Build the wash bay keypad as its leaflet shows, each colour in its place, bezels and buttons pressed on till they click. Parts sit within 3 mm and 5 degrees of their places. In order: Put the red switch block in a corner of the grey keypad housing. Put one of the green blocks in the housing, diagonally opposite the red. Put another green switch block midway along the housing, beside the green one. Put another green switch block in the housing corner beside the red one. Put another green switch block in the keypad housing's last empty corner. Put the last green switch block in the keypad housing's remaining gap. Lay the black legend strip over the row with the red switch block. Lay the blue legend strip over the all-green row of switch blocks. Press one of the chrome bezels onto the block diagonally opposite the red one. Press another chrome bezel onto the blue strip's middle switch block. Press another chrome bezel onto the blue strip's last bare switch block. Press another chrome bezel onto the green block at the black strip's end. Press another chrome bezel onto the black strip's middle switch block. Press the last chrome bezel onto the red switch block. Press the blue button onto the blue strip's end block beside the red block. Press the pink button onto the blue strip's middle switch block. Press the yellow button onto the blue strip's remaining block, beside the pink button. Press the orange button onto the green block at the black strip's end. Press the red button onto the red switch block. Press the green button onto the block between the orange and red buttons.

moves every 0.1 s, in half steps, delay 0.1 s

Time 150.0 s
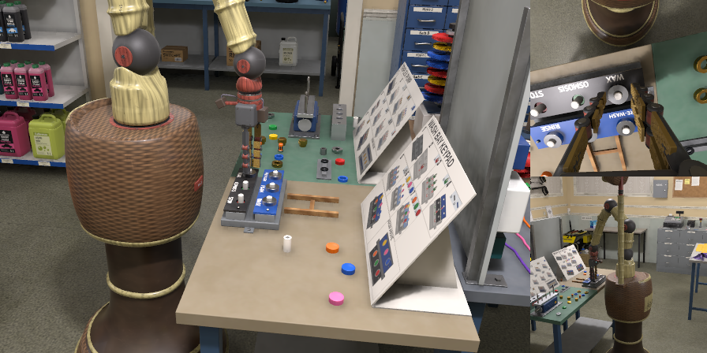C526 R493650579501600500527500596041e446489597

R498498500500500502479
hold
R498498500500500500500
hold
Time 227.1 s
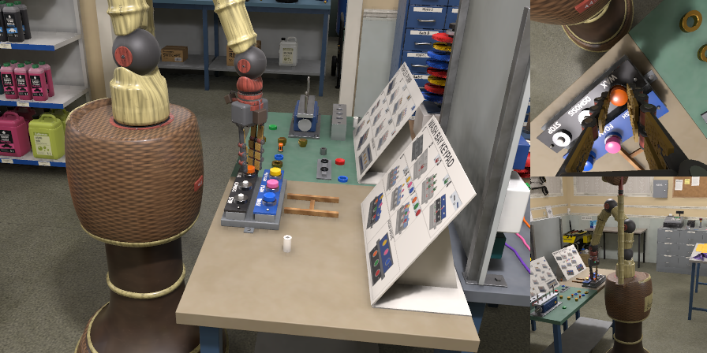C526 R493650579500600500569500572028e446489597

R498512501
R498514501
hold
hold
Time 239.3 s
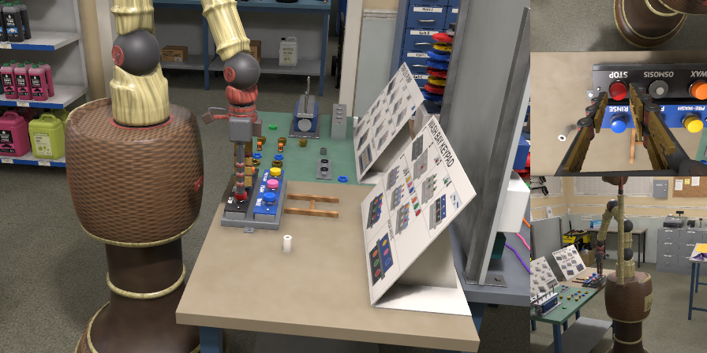C526 R489645542500600500507500600036e445491582

R510472591
R514492609
R514506617
R514508617
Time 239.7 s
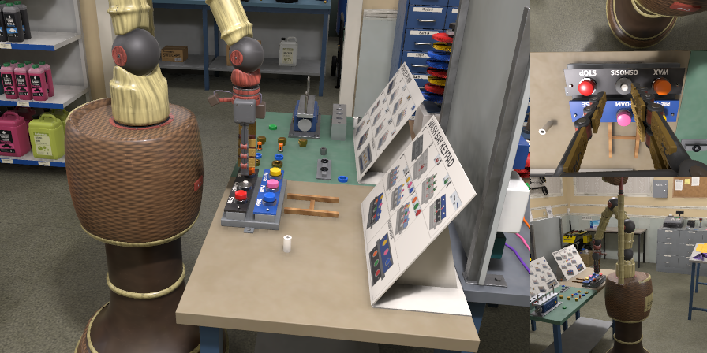C526 R491640557500600499507501600041e440487592

R512506616
R512506616
R514506617
R512508616
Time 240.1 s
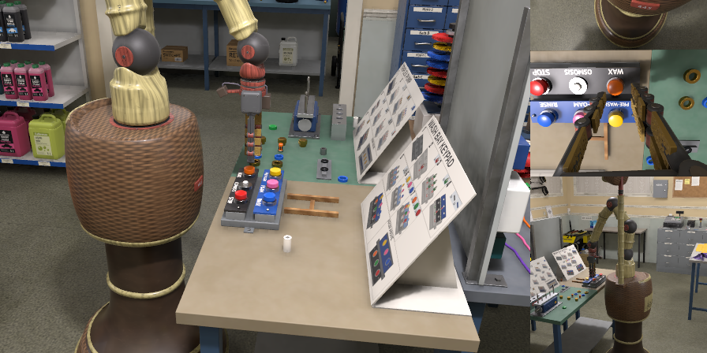C526 R495642583500600499507501600041e440486601

R513508614
R513506614
R515506615
R514506617
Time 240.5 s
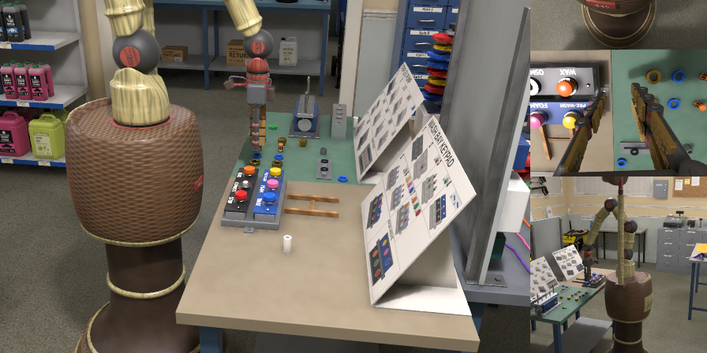C526 R498644607500600498507502600041e442486608

R514508617
R515506615
R515506615
R515506615
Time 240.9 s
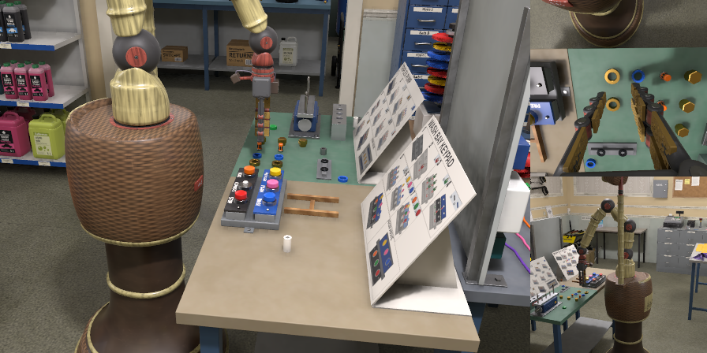C526 R501646630500600498507502600041e446488617

R514506617
R513506614
R513508614
R513508614
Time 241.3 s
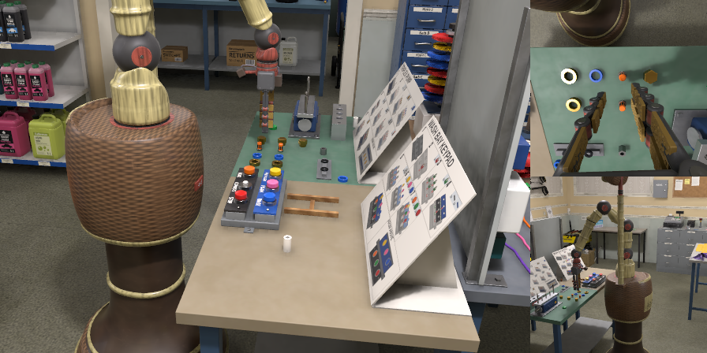C526 R504647653500600499507501600041e451491627

R514506617
R514506617
R515506615
R515506615
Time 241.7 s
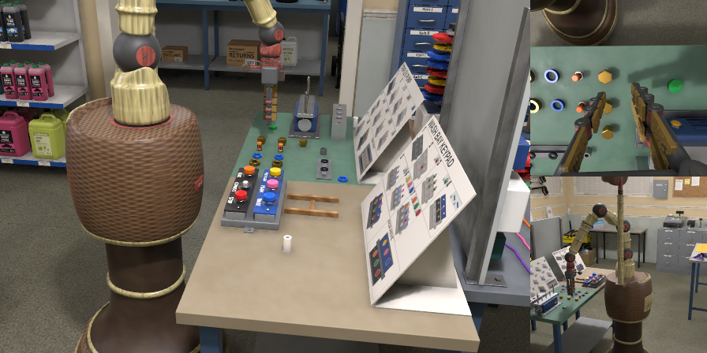C526 R507649676500600499507501600041e455495639

R514506611
R513506606
R510504585
R505502561
